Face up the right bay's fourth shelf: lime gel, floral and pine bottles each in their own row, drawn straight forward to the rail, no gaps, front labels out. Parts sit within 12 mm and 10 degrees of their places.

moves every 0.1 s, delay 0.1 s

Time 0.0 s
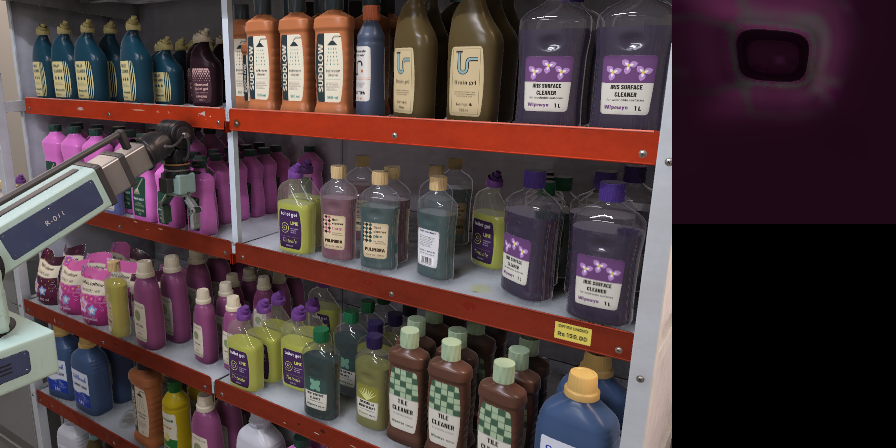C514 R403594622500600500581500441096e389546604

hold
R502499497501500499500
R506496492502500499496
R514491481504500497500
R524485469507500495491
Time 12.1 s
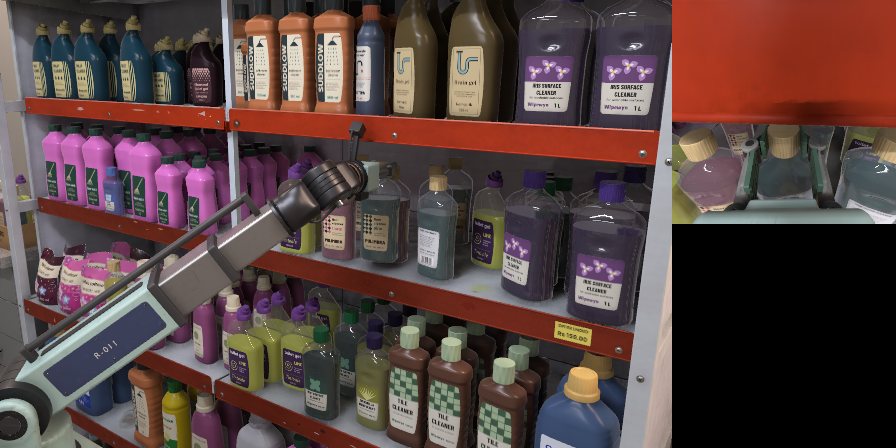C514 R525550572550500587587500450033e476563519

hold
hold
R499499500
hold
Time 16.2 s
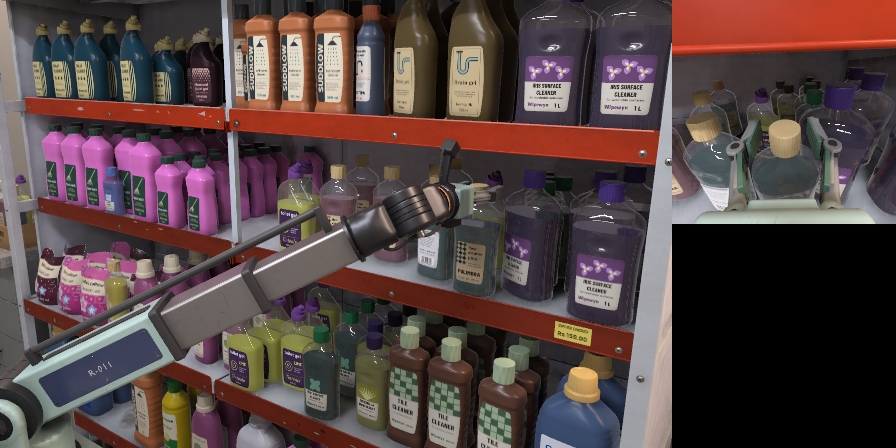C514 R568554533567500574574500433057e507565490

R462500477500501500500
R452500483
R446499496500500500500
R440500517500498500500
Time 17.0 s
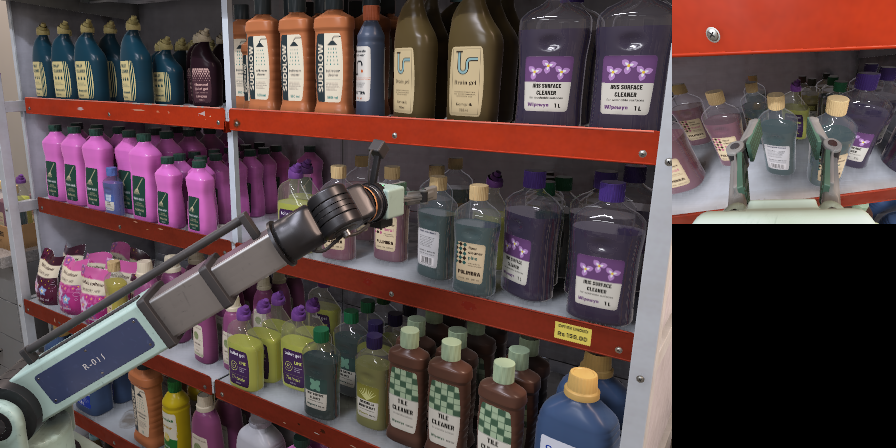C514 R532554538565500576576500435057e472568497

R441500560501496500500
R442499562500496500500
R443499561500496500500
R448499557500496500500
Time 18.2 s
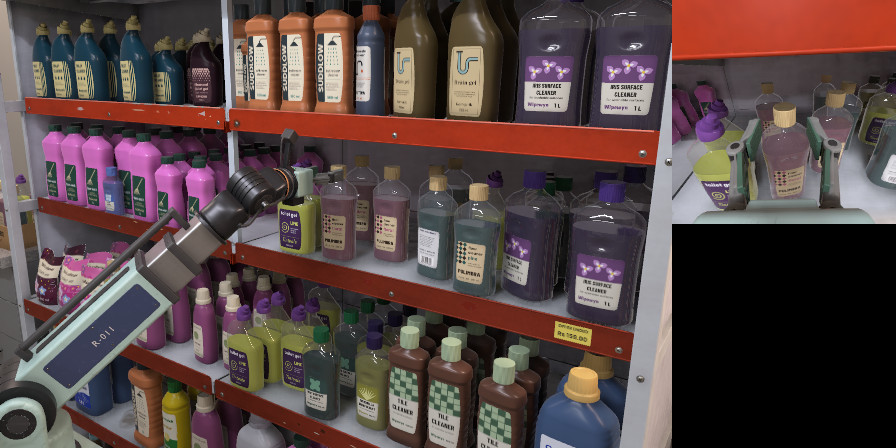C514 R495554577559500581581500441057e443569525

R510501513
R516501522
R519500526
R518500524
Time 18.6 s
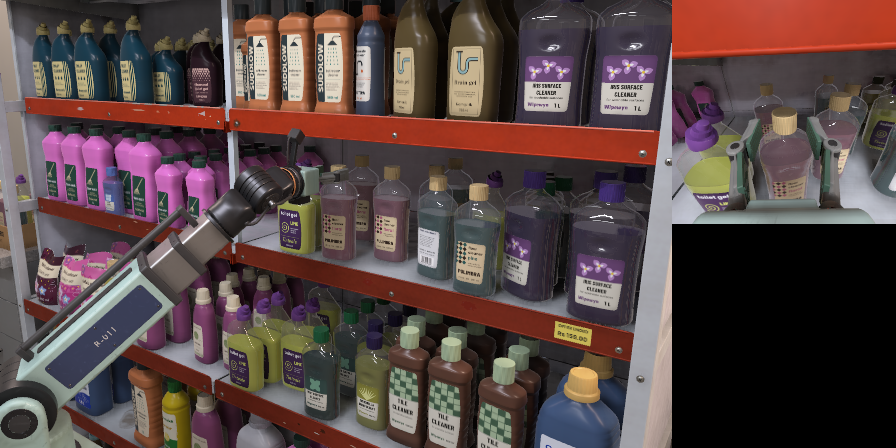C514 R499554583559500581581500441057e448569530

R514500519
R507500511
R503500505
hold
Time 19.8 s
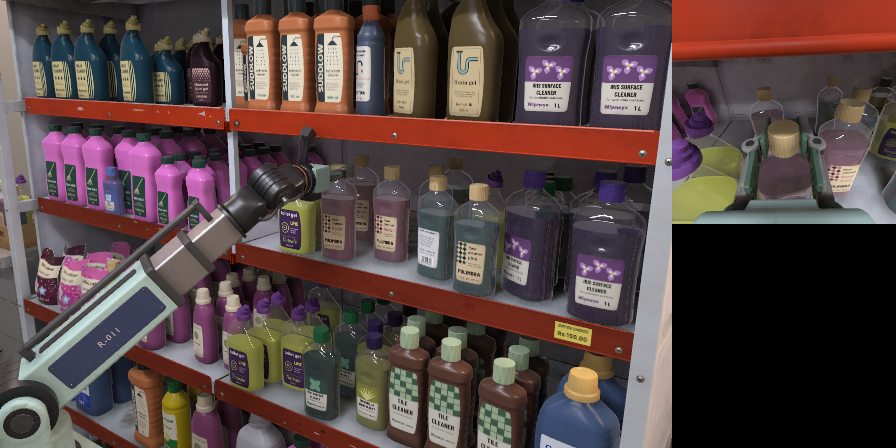C514 R503554588559500581581500441032e451569534

R500486500
R500486499
hold
R500495500
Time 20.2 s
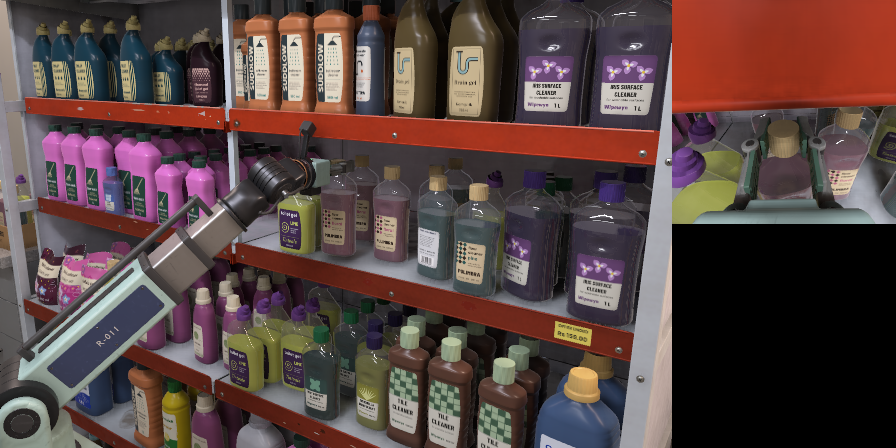C514 R503551588559500581581500441032e451565534

hold
hold
hold
R503499495
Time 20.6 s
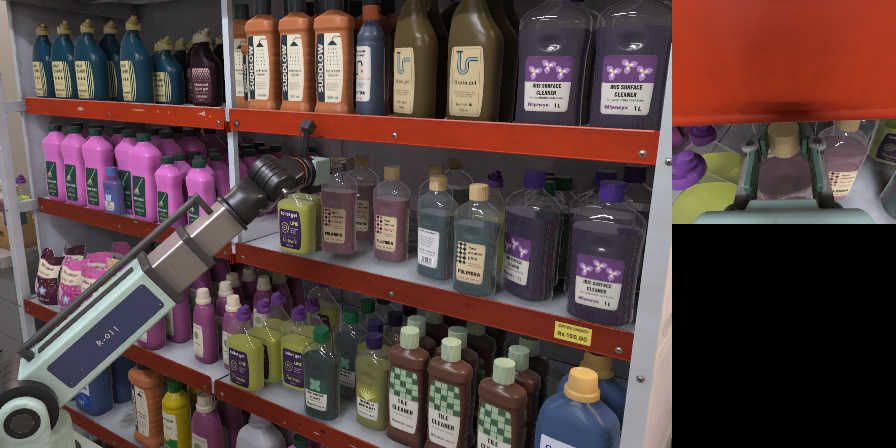C514 R503550588559500581581500441032e451565535

R507499490500501500500
R516499479500503500500
R523499471500504500500
R528499465500505500500
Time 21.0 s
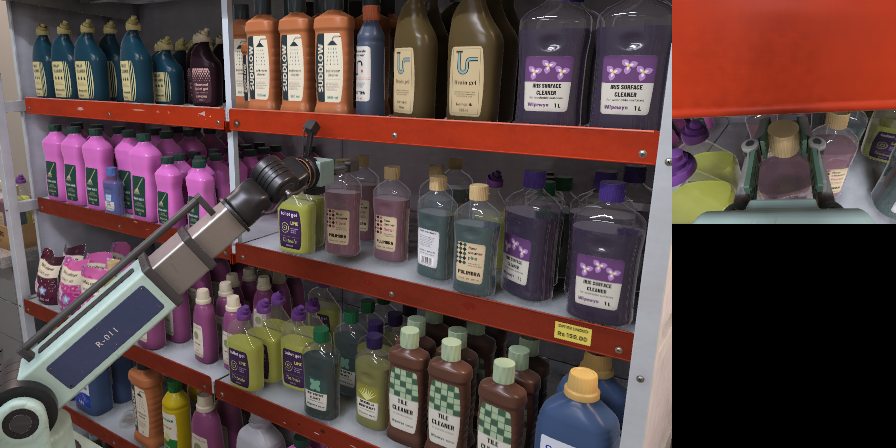C514 R508550583561500579579500439032e454565530

R530499465500506500500
R527499470500505499500
R523499475500504499500
R516502482500503500500
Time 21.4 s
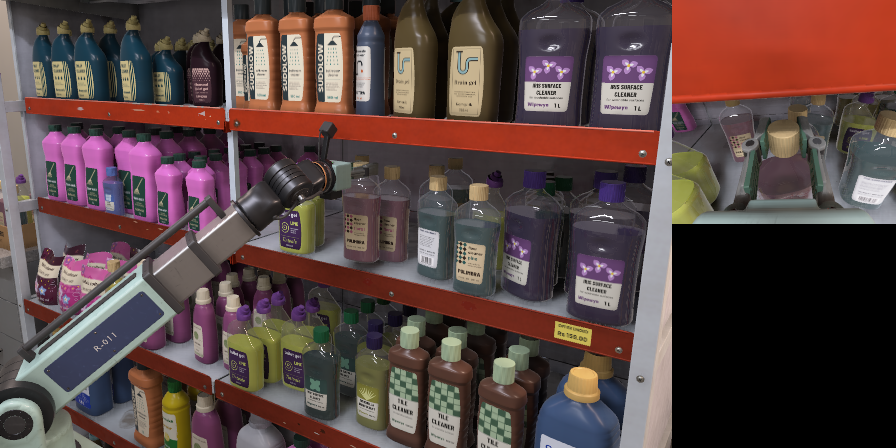C514 R518550572565500576576500435032e461565523

R510505488
R505509494
R502511497500501500500
hold
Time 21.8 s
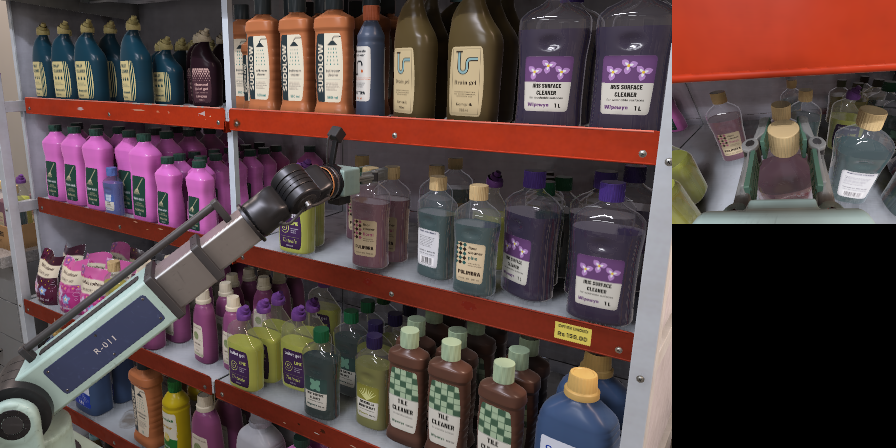C514 R520553569567500575575500433032e463567521

R499503500
hold
hold
R500501500500500500525
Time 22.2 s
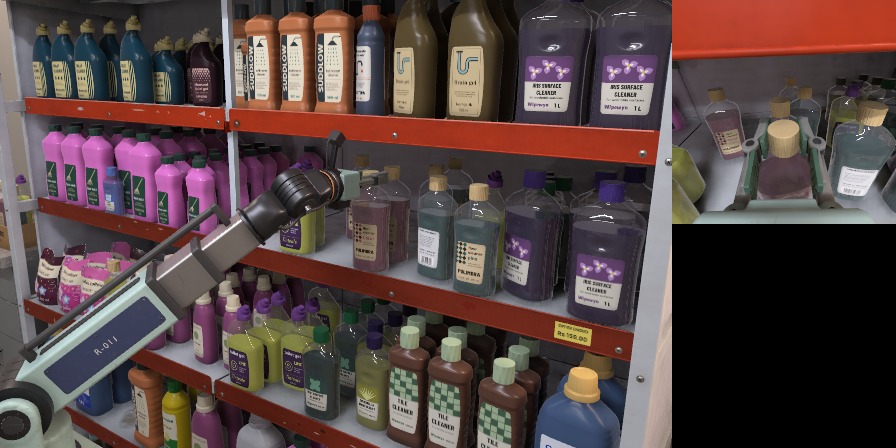C514 R520554569567500574574500433032e462568521

hold
hold
hold
hold
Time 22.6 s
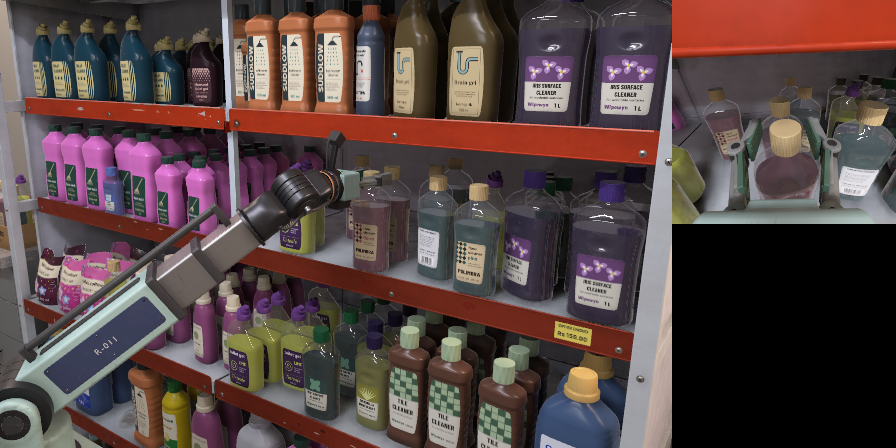C514 R520554569567500574574500433057e462568521

hold
hold
R500499500
hold
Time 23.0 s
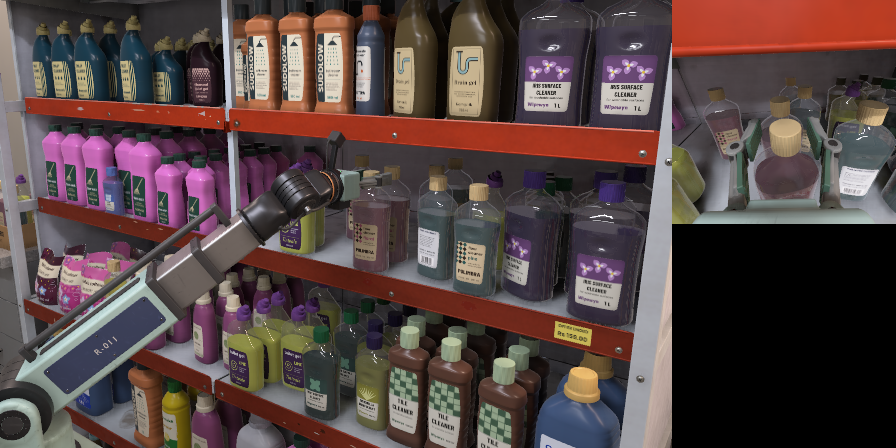C514 R520554569567500574574500433057e462568521

hold
R497500498
R493500493
R484501486500499500500
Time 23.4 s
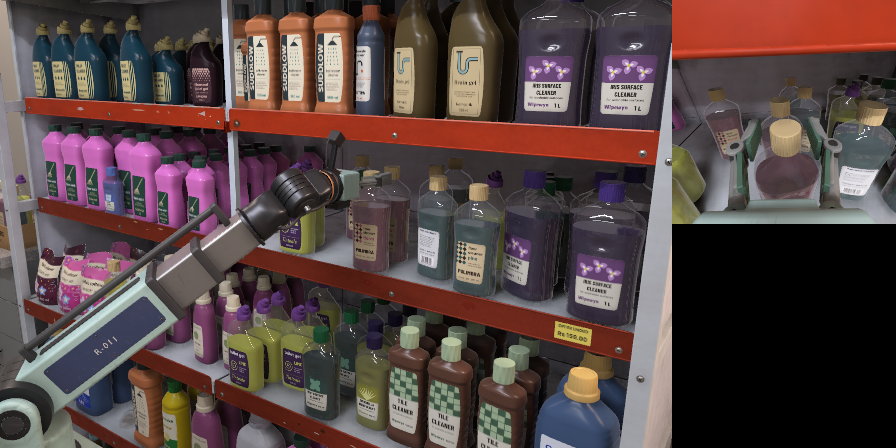C514 R519554568567500574574500433057e461568521

R474500478500498500500
R467500479500497500500
R464500487500497500500
R466501502500496500500
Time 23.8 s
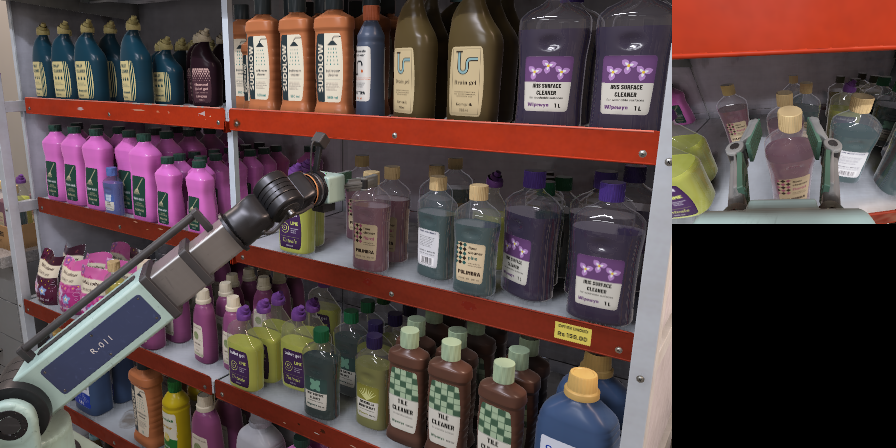C514 R509554561565500576576500435057e453569514

R469500518500494500500
R477500534500493500500
R486500550500491500500
R497499561500491500500
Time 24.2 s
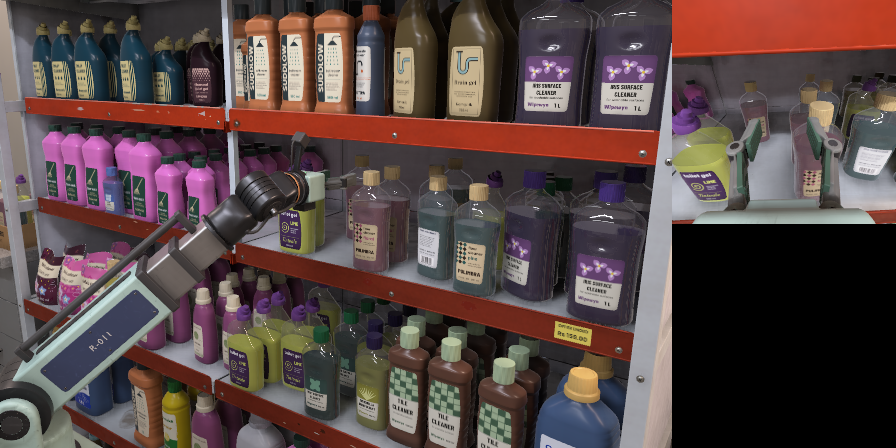C514 R500554571559500581581500441057e448569520

R508500568500490500500
R515500571500490500500
R520500572500490500500
R521500569500491500500
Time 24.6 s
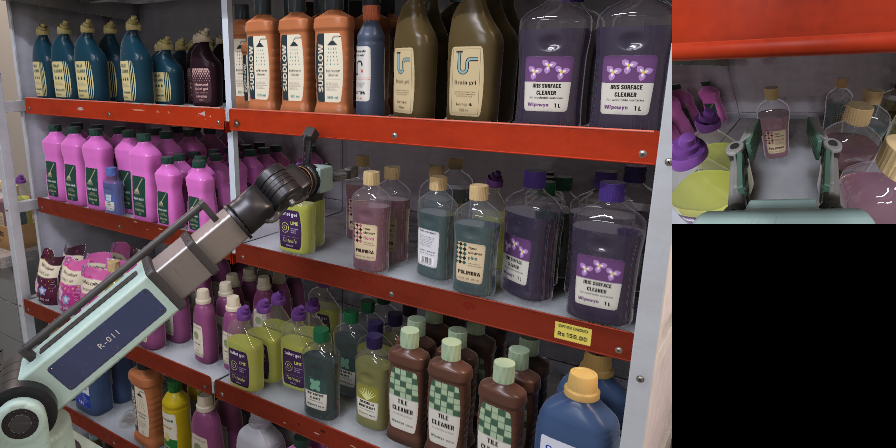C514 R504554595549500587587500451057e457568537

R521500561500492500500
R517500548500493500500
R513500533500495500500
R508500520
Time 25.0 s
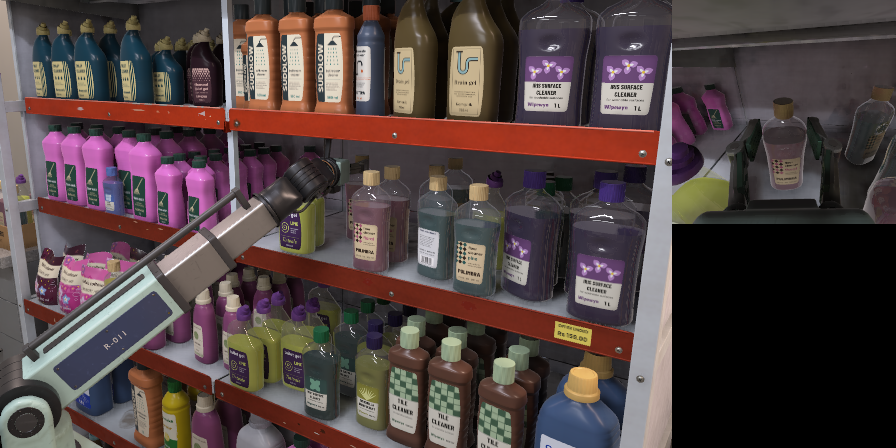C514 R510554613542500591591500458057e468567552

hold
hold
hold
hold
R504500507
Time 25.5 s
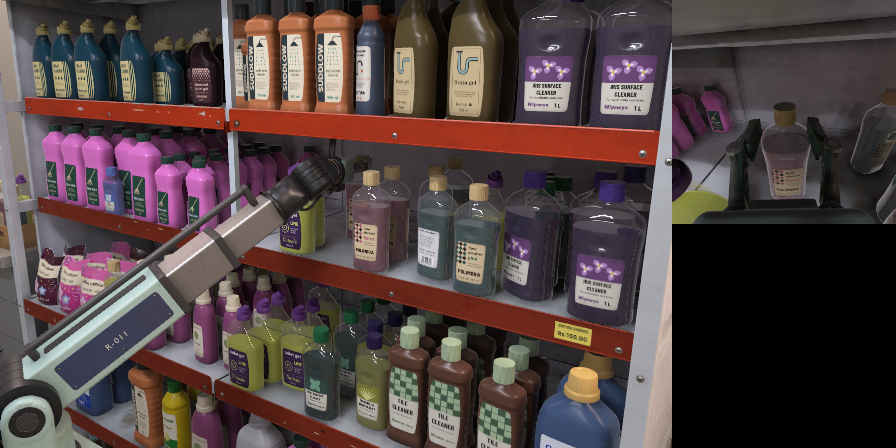C514 R511554616541500591591500459057e469567554

R507500515
R512500525
R513500530
R513500527
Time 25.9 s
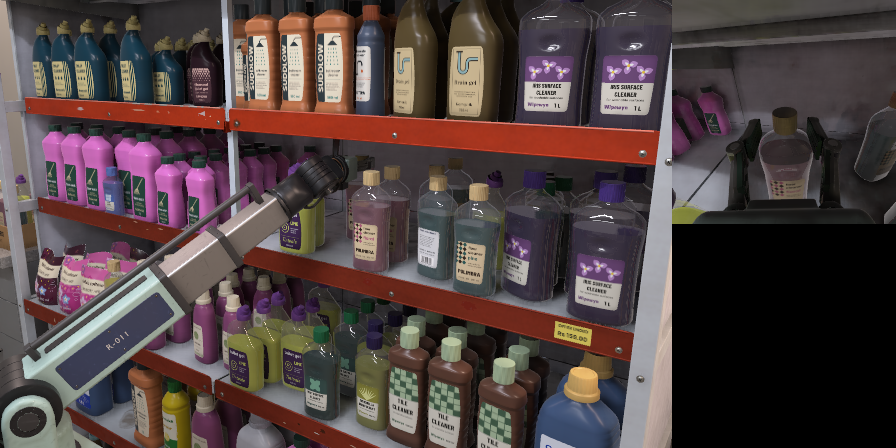C514 R515554623541500591591500459057e473566560

R509500521
R505500512
hold
hold
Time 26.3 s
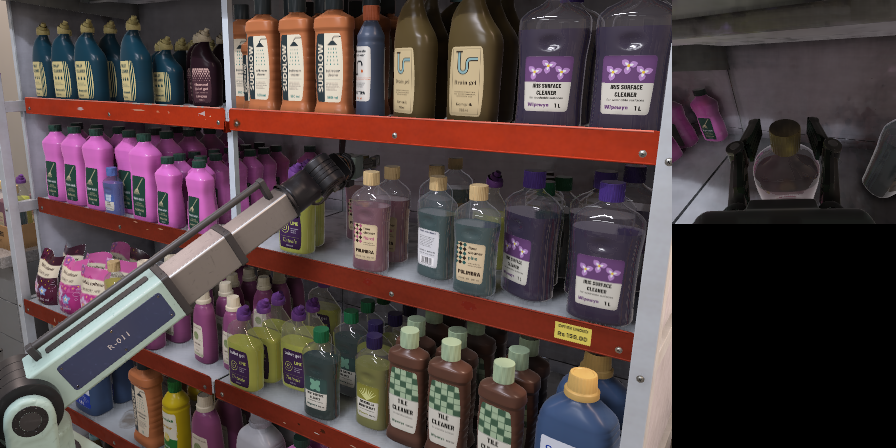C514 R517554628541500591591500459057e475566565

R500500500500500500460
R500500500500500500460
R500500500500500500460
R500500500500500500460
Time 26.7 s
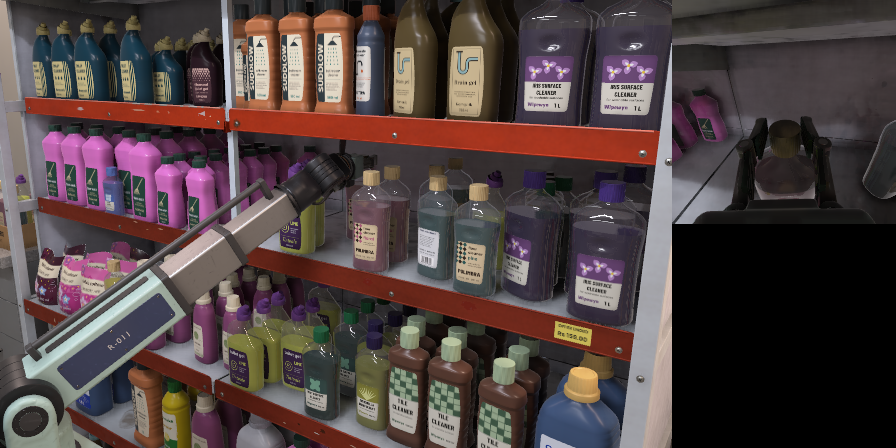C514 R517554628541500591591500459033e475566565

R500500500500500500490
R500500500500500500490
R500499500500500500490
R500493500
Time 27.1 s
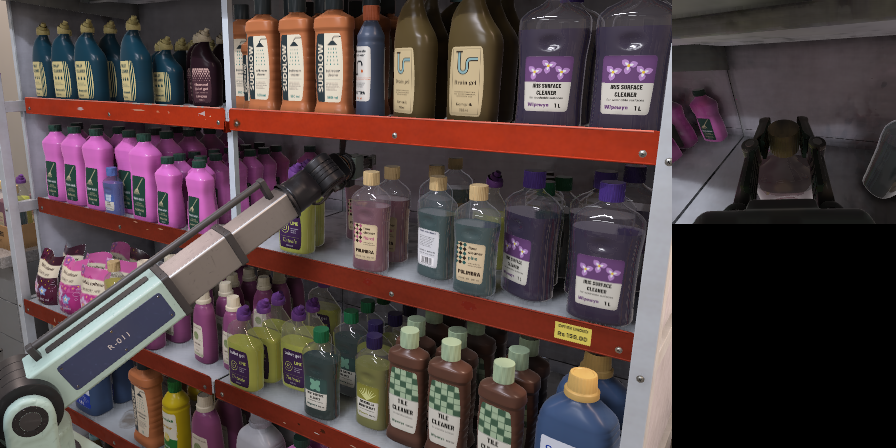C514 R517554628541500591591500459033e475566565

R500487500
R500486500
hold
R500495500
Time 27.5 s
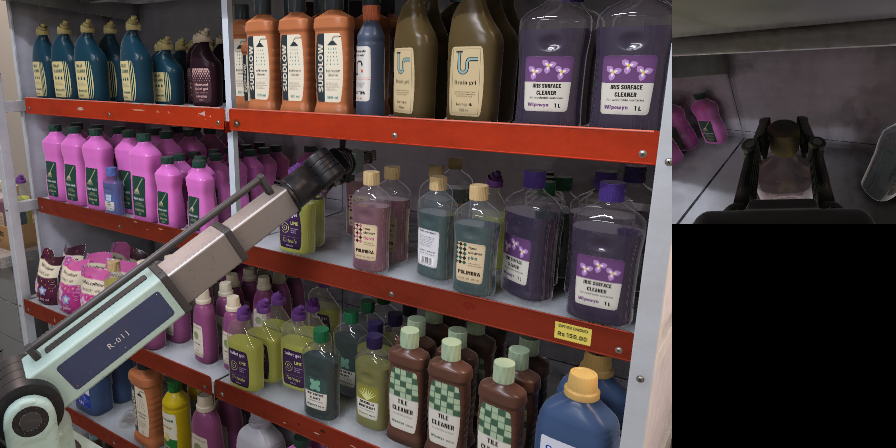C514 R517551629541500591591500459033e475563565

hold
hold
hold
hold
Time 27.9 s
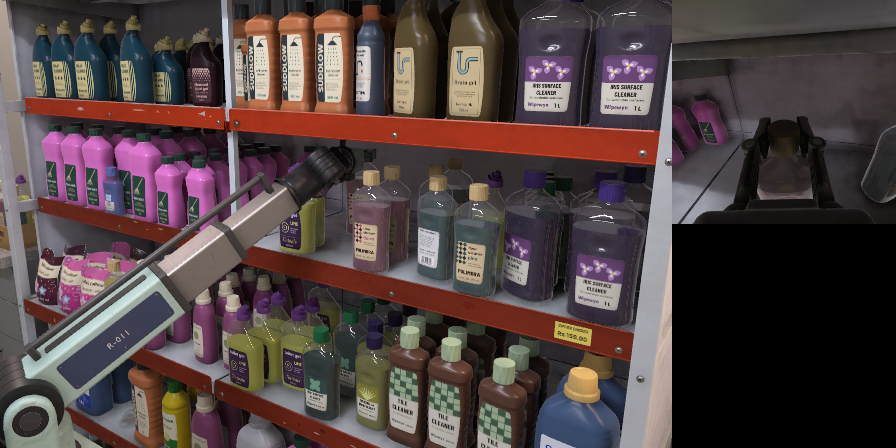C514 R517550629541500591591500459033e476563565

R499499494500501500500
R498499488500503500500
R496498475500506500500
R495498464500509500500
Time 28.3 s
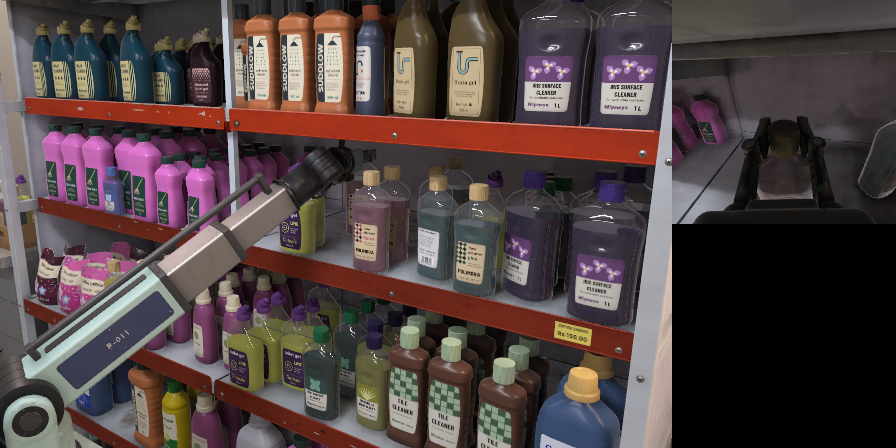C514 R517550625544500590590500456033e473563563

R495499456500511500500
R495499454500512500500
R496499460501511500500
R497499467501509500500
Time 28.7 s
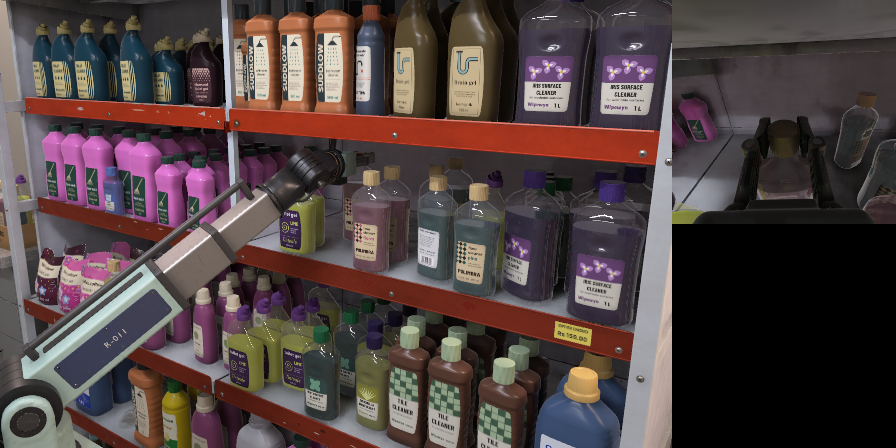C514 R515550610555500583583500445033e465564552

R498502477500506500500
R498504485500504500500
R499508492
R499510496
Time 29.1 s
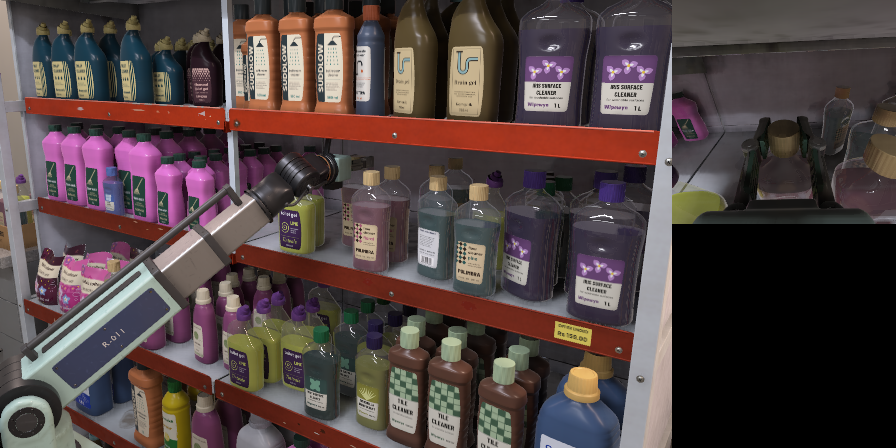C514 R515552603560500580580500440033e462565548

R500508499
hold
hold
hold
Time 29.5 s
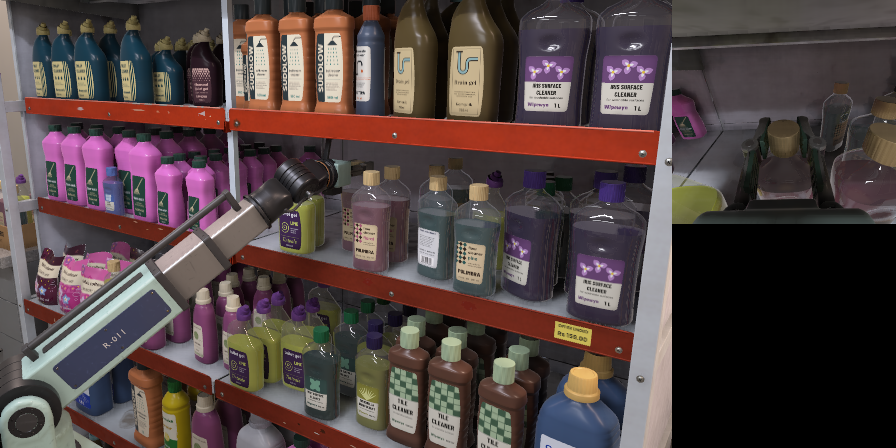C514 R515554603560500580580500440033e462567548

R500501500500500500524
hold
hold
hold
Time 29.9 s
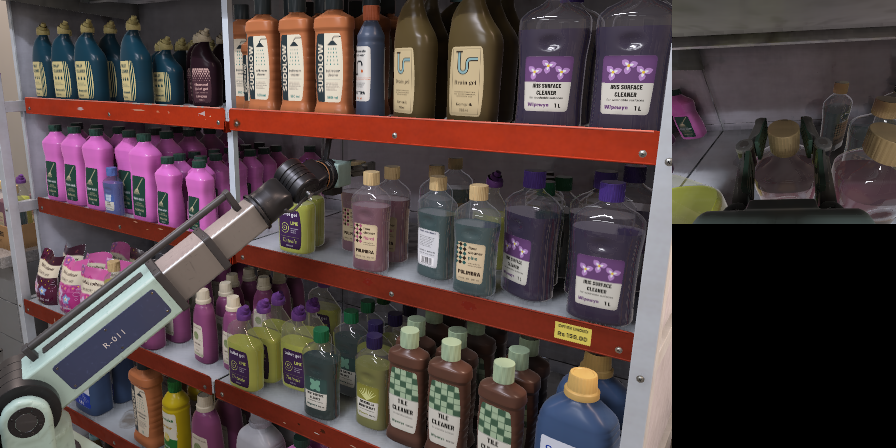C514 R515554603560500580580500440056e462567548

hold
hold
hold
R500499500
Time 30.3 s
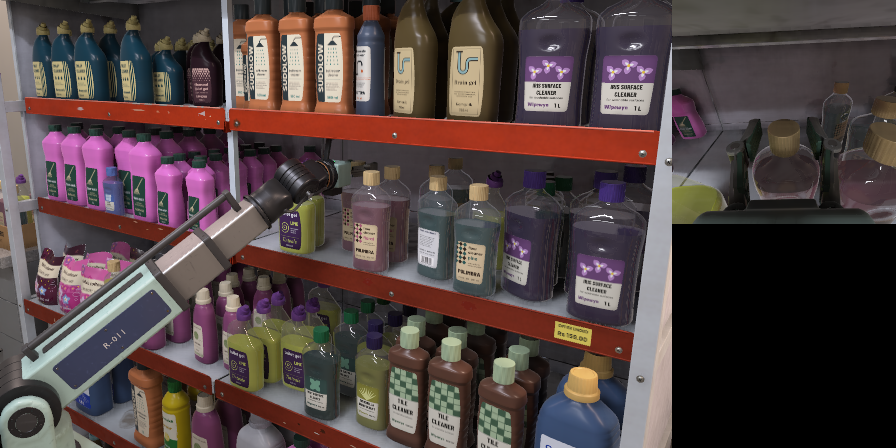C514 R515554603560500580580500440057e462568548

hold
hold
R497500497
R492502491
R482502481
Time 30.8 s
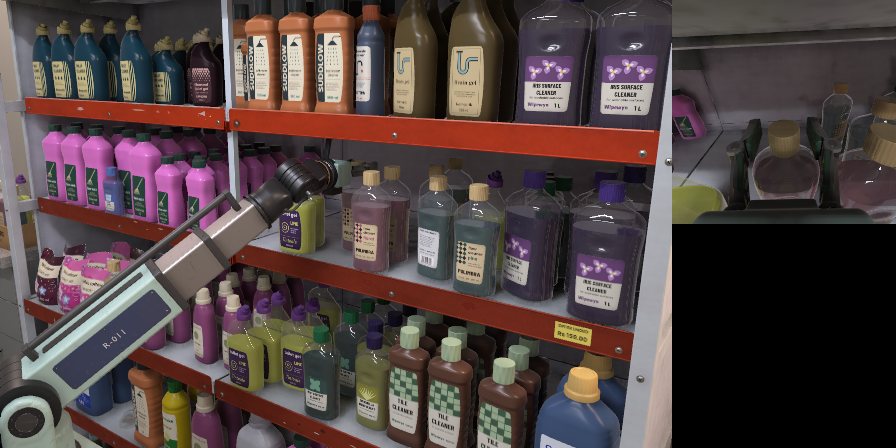C514 R514554603560500580580500440057e461568547

R469502468
R455502459500499500500
R441502455
R436502462500498500500
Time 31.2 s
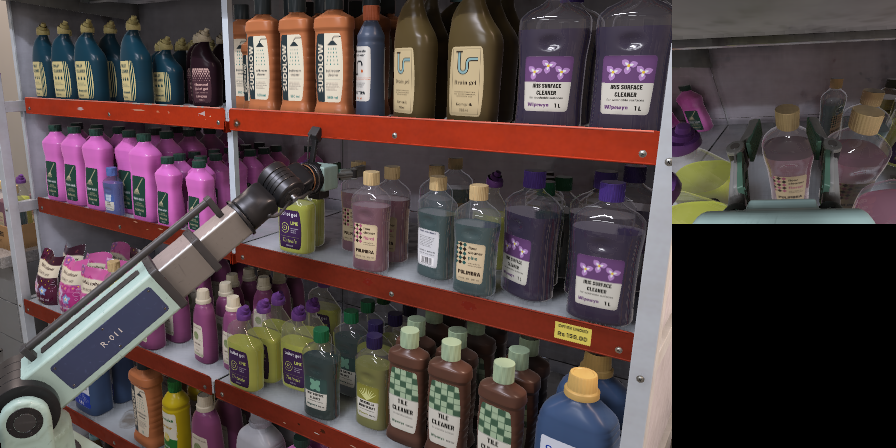C514 R503555592560500580580500440057e448570535

R435502475
R440502493
R447502511
R457501520
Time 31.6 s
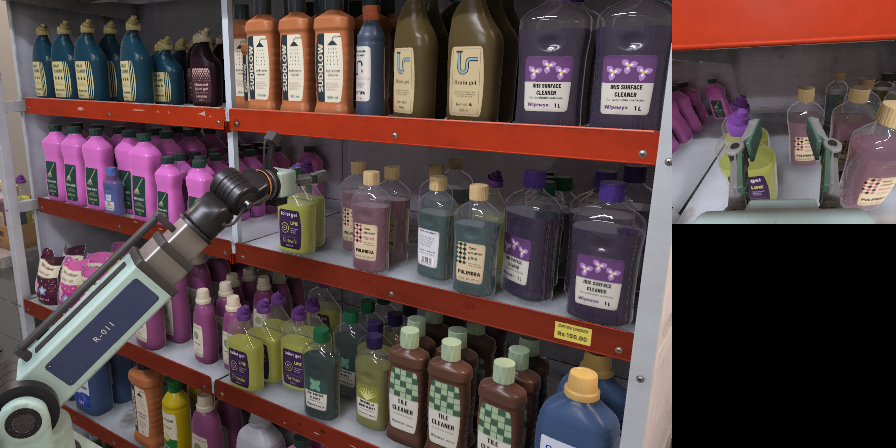C514 R481555584559500581581500441057e429572530

R470501521
R481501514
hold
R497501503
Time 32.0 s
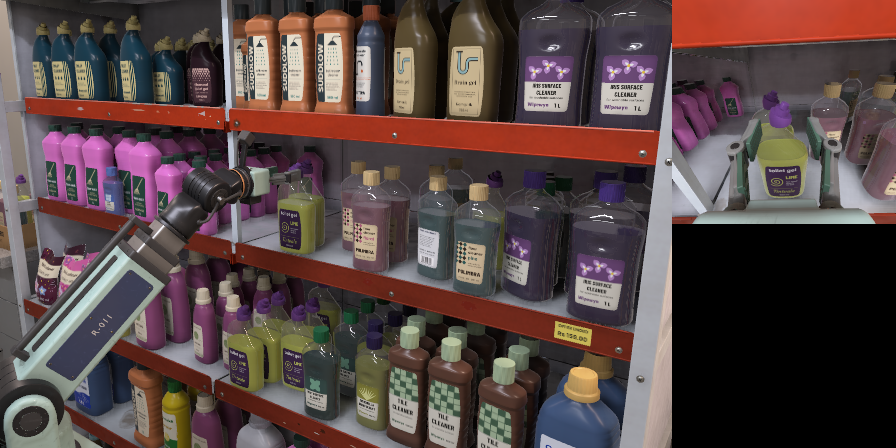C514 R470556590559500581581500441057e422573534

R500500501
hold
hold
hold
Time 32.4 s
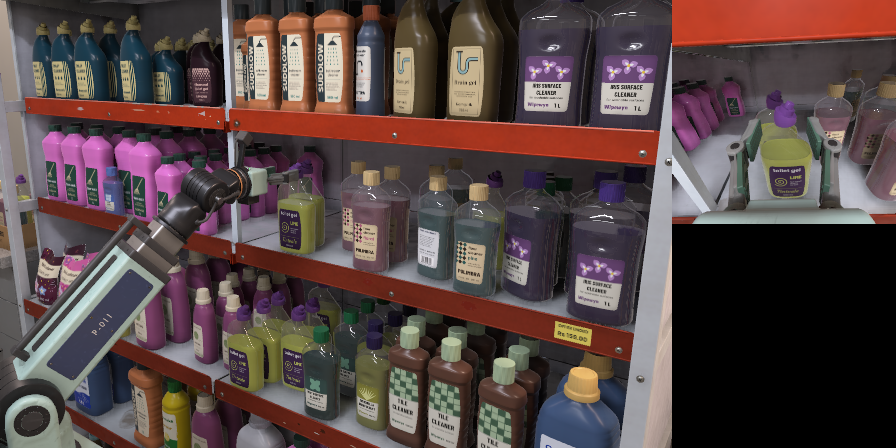C514 R470556590558500581581500442057e422573534

R505500506
R510500514
R516500522
R519500526
R518500524
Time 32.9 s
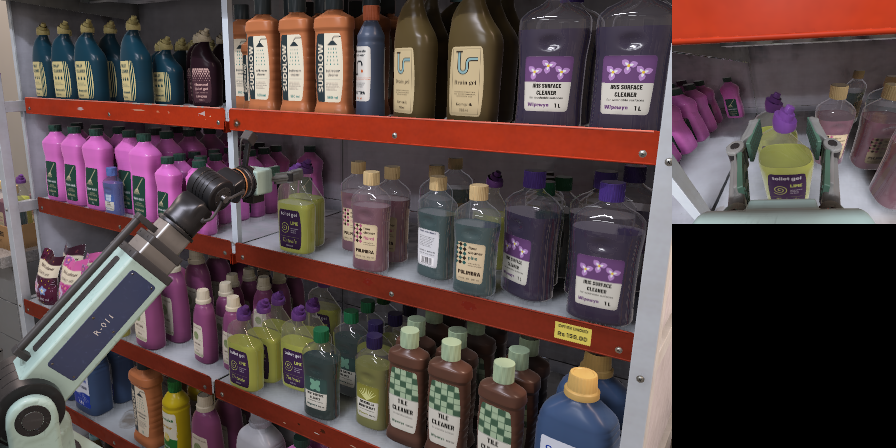C514 R474556595558500581581500442057e426572540

R514500519
R508500511
R503500505
hold
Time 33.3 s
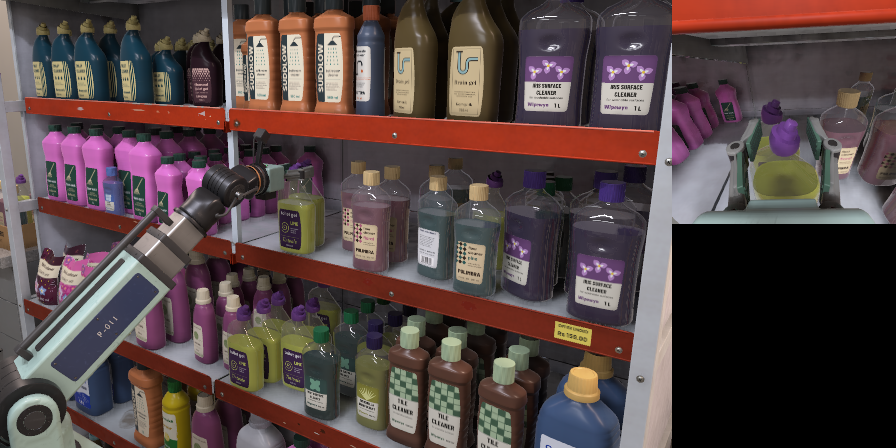C514 R478556602558500581581500442057e430572544

R500500500500500500460
R500500500500500500460
R500500500500500500460
hold
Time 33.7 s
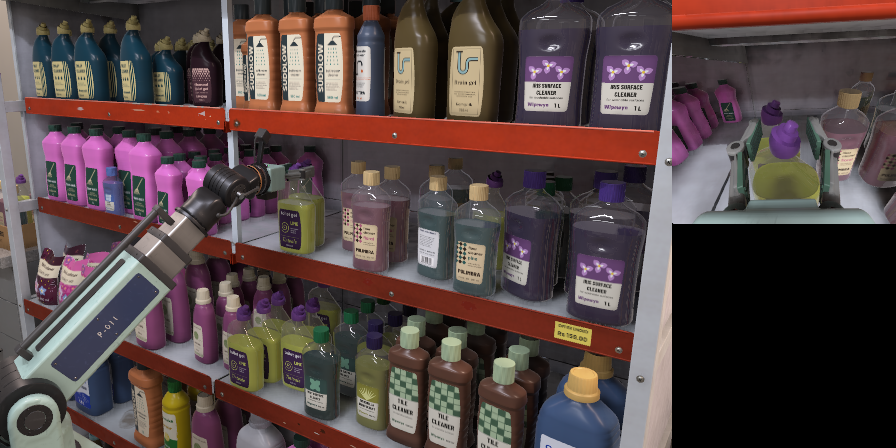C514 R479556602558500581581500442041e430572544

R500500500500500500460
R500500500500500499490
R500499500500500499490
R500493500500500500490
R500487500
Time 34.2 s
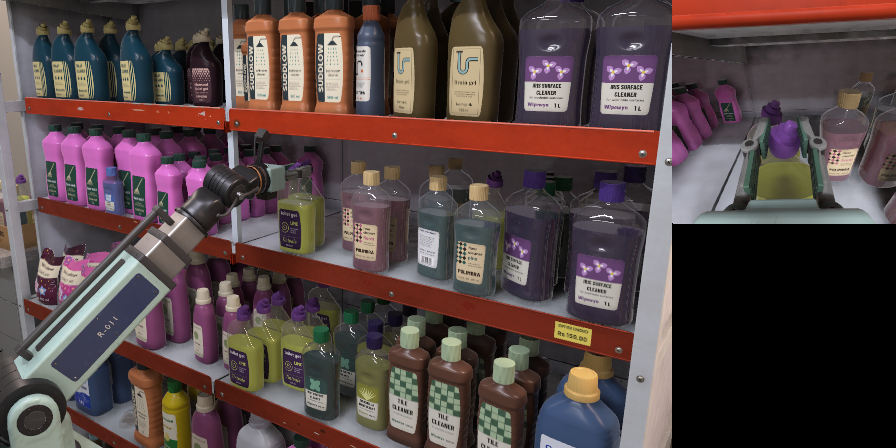C514 R478556602558500581581500442033e429571544

R500486500
hold
R500495500
hold
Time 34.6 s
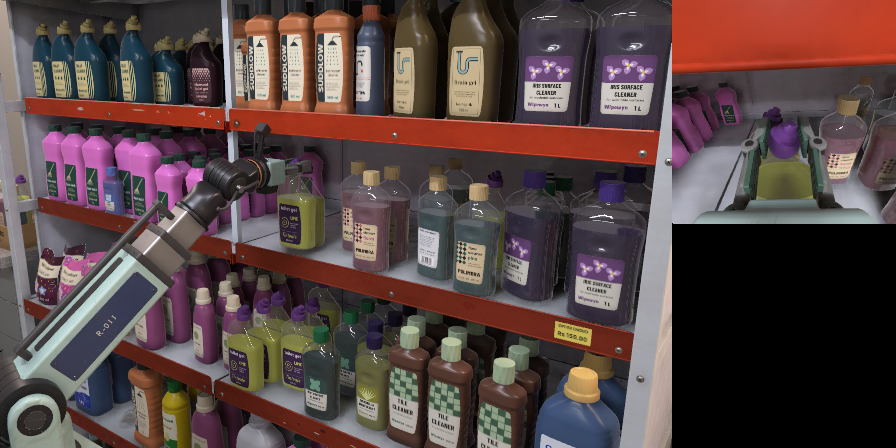C514 R479553602559500581581500441033e430569544

hold
hold
hold
R502499494
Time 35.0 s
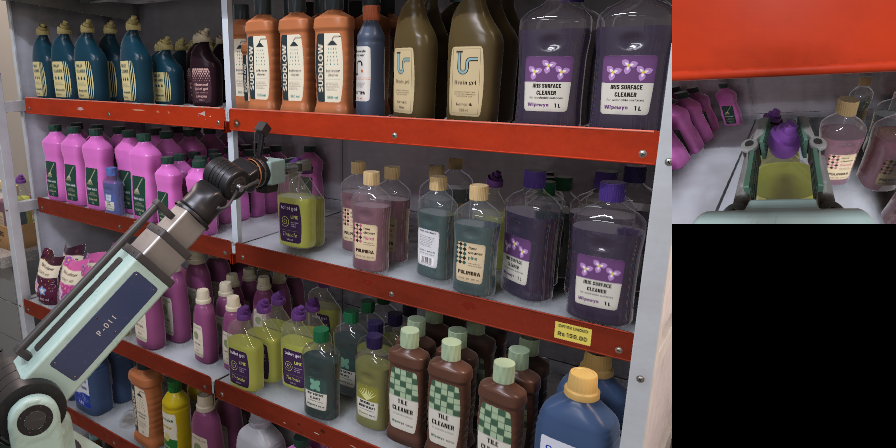C514 R479552602559500581581500441033e430568544

R506499488
R516499477
R526499469
R535499466
